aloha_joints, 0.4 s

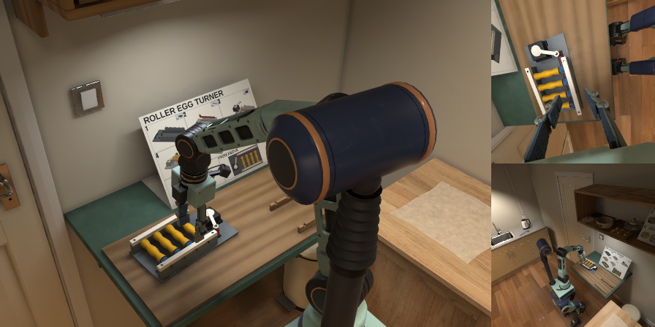R joints -16 5 0 118 -1 50 100, 432 111 155, 14 2 -99, -98 -12 -14, 55. Torso joints 300. Camera -390 561 1030, 64 -49 -59, -60 -80 1
[-0.276, 0.080, 0.005, 2.055, -0.026, 0.864, 1.743, 0.40, 0.300]

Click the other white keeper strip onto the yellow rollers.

[-0.277, -0.183, 0.012, 2.249, -0.039, 0.728, 1.761, 0.43, 0.300]
